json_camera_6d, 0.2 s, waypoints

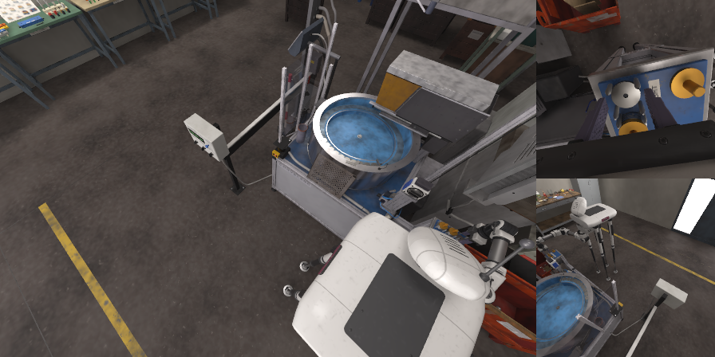R 1142 347 1133, 1 47 88, -65 67 -36, 54. Base. Camera 1235, -1 -47 -88
{"arm": {"position": [1.142, 0.347, 1.133], "rotation": [0.763, 0.565, -0.315, -0.647, 0.675, -0.355], "gripper": 0.054}, "base": [0.000, 0.000, 0.000]}

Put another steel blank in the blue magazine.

{"arm": {"position": [1.130, 0.293, 1.058], "rotation": [0.763, 0.565, -0.315, -0.647, 0.675, -0.356], "gripper": 0.054}, "base": [0.000, 0.000, 0.000]}
